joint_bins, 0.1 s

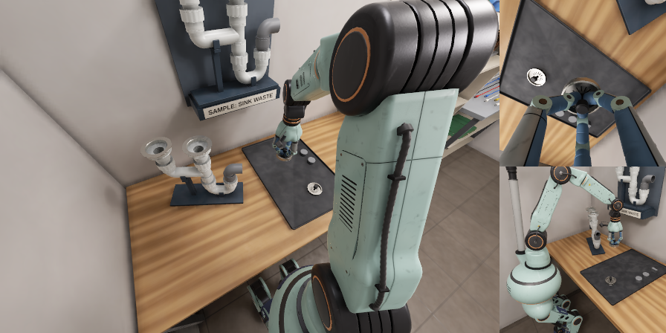R joints 23 16 105 4 52 -28, 412 -182 195, -1 0 -100, 100 3 -1, 4, tips 0 -11 144, 8 5 143, -8 4 144. Torso joints 246. Base. Camera 42 174 708, 56 -30 -78, -47 -88 0

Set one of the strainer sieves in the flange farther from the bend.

120 124 124 126 136 138 0 128 128 128 128 128 128 128 128 128 128 128 128 128
